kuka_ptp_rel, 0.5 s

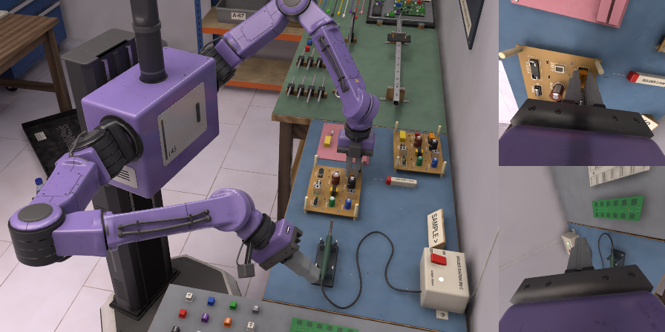R joints 115 70 68 118 52 54 120, 592 -247 953, 74 21 -64, -62 -17 -77, 0. L joints 140 29 21 103 -31 -61 -25, 504 250 836, 1 1 -100, 96 27 1, 12. Torso joints 638. Base. Camera 835 -920 1748, -39 70 -60, 87 49 -1

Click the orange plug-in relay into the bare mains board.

R: PTP_REL {A1 0.11, A2 0.33, A3 0.00, A4 0.41, A5 -0.19, A6 0.10, A7 0.06}
L: PTP_REL {A1 1.57, A2 0.26, A3 -0.17, A4 0.80, A5 0.31, A6 -0.52, A7 0.25}
L: GRIP(26.8)
